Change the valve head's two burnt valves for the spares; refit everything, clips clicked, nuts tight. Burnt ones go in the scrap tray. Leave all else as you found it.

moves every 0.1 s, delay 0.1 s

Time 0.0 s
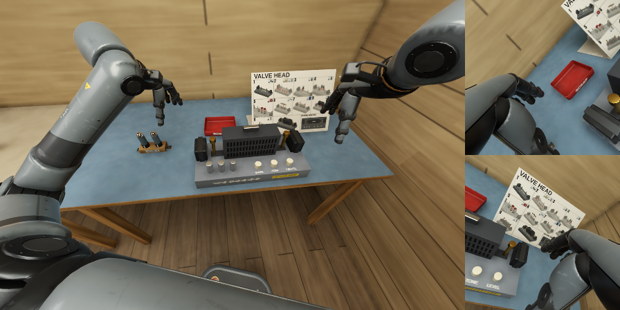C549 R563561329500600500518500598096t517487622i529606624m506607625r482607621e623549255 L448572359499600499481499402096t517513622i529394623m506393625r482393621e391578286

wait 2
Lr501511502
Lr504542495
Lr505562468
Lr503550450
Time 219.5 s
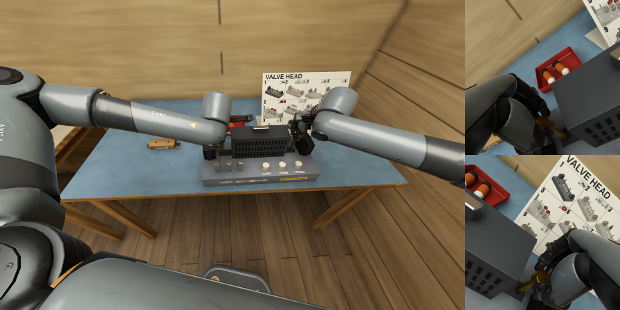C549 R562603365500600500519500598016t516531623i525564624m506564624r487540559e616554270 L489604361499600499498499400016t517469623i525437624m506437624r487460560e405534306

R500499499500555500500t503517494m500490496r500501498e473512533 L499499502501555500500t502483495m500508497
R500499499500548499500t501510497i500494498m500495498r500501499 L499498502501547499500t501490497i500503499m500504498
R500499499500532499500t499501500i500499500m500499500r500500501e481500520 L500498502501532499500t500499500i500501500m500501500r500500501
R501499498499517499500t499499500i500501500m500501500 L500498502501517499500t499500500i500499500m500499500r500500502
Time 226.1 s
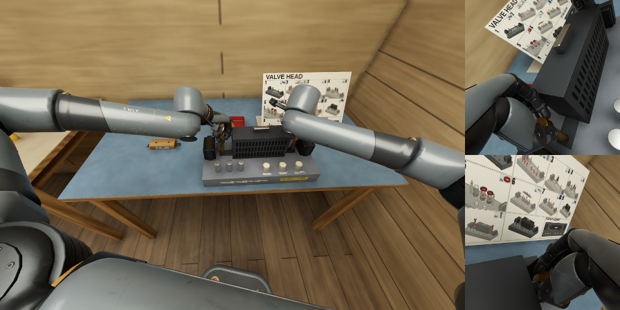C549 R561603366500600502571499570014t518533623i525560624m506568626r486543556e607556280 L490604360500600500441500420014t522469623i525440623m506437623r486457556e398532299

Rt500499500i500501500m500501500 L498497502t500501500i500498500
R505500496t500498500i500501500m500501500 L498498501t499501500i500498500m500498500
R502501497t499499500m500503500 L498499501t499501500i500497500m500497500
R500498498t499496499i500503499m500504499r500500502 L499496501t499502499i500496500m500496500
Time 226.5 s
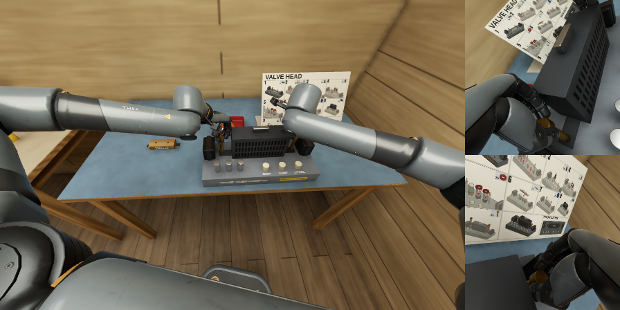C549 R562602365499600501573500569021t519529623i525565625m506569626r487542557e607556280 L489604361500600500440500420019t524472623i525438624m506436623r487458557e397532299

R499484499t499495500i500504499m500501499r500499505 L499482500t499502499m500498500
R500469499499498500500r500499505 L498468499500499500500t499502499i500497500m500498500
R503465496500495500500t499492501i501508501m500504500r500499505 L494463498500496500500t497508501i501491501m500492501r500501504
R507468492500491500500t500489501i501511501m500509500r500500504 L490464497500491500500t496512501i501487501m500488501r500501505
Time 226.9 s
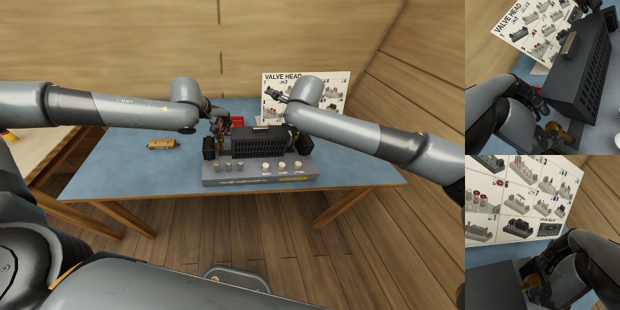C549 R562594365500600500571500570029t517524623i526570624m506571625r487541562e608552280 L488595361500600500442500419026t522475623i525433624m506432624r487459557e396528296

R512474489500488500500r500500503 L487467498500487500500t496510501r500501506
R516476488500485500500r500500502 L484470498500484500500t497505500r500500505
R517479487499483500500 L483470498500483500500t498502500i500498500m500498500r500500504
R517478486499483500500r500500501e517485473 L483473498499484500500
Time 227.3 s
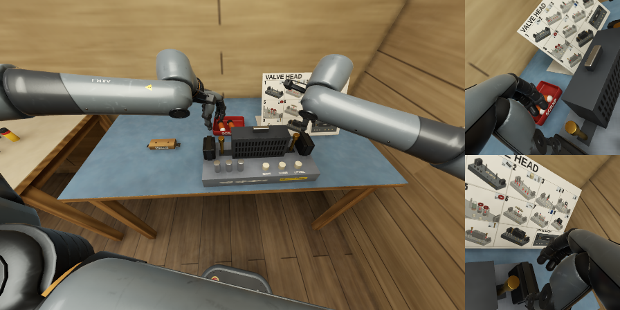C549 R567584361500600501559500581048t517515624i527580625m506580625r487540566e613549273 L483582360500600501456500410048t518486624i526421625m506421624r487460564e394525292

R516478486500484500500e516485472 L485483498499486500500
R515480487500484500500e514486472 L487493499500488500500
R513490489500486500500 L493499500
R510498492500489500500
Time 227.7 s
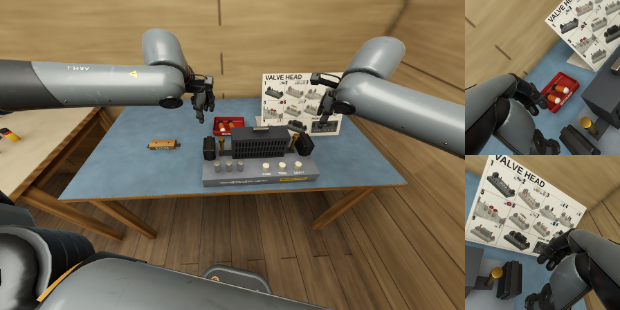C549 R574576356500600500538500593049t517514624i527580625m506580625r487540567e621543261 L476575360500600500477500403050t517487624i527420625m506420624r487460566e392523288

R506502496
hold
hold
hold
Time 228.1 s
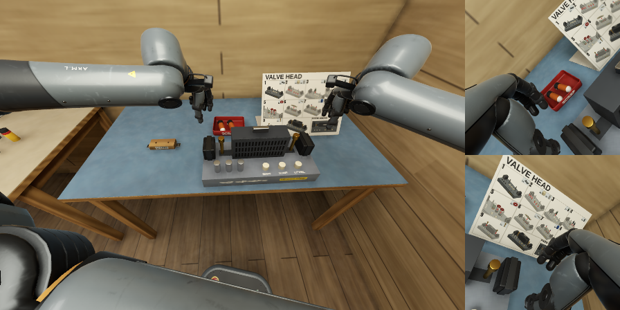C549 R576575353500600500528500596050t517514624i527580625m506580625r487540567e623542256 L476575360500600500478500402050t517487624i527420625m506420624r487460566e391523288

hold
hold
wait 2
L500499500500499500500
hold
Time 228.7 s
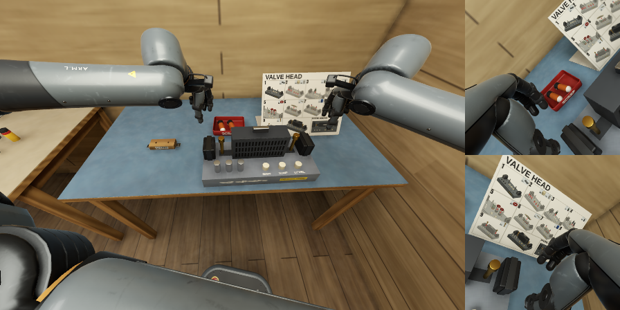C549 R576575353500600500528500596050t517514624i527580625m506580625r487540567e623542256 L476575360500600500478500402050t517487624i527420625m506420624r487460566e392523288

hold
hold
hold
hold
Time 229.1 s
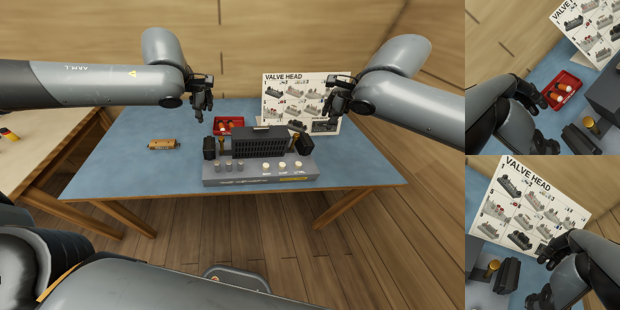C549 R576575353500600500528500596050t517514624i527580625m506580625r487540567e623542256 L476575360500600500479500402050t517487624i527420625m506420624r487460566e392523288

hold
hold
hold
hold
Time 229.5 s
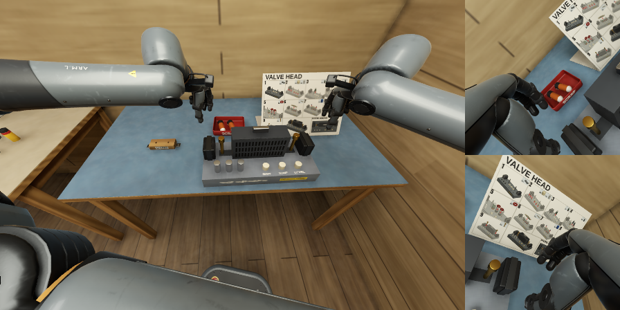C549 R576575353500600500528500596050t517514624i527580625m506580625r487540567e623542256 L476575360500600500479500402050t517487624i527420625m506420624r487460566e392523288

done
